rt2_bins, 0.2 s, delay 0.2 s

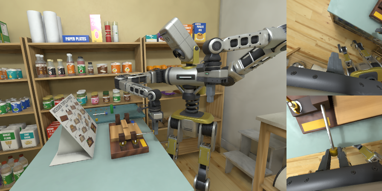R 358 -84 69, 1 -1 -100, -65 -76 0, 20. L 380 200 287, 0 0 -100, -48 -88 0, 0. Base. Camera 1028 321 439, -80 -57 -20, -57 82 -4

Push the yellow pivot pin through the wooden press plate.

0 131 125 128 128 128 128 255 128 128 128 128 128 128 255 128 128 128
